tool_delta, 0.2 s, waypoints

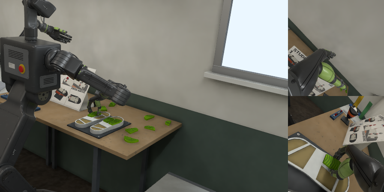R -245 700 1790, 0 100 1, -85 0 53, 38, tips 14 19 124, 23 71 125, 6 72 125, -10 43 56, -22 42 51. L -498 282 2135, 98 16 -15, -7 -43 -90, 96, tips 15 12 123, 21 -106 124, 4 -106 125, -13 -107 122, -28 -104 102. Base. Camera 1545, 3 30 95, 100 -9 0

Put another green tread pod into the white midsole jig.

R500500501500500500486t499500500i500499500m500499500r500500500l501499500 L500500500 B500500500
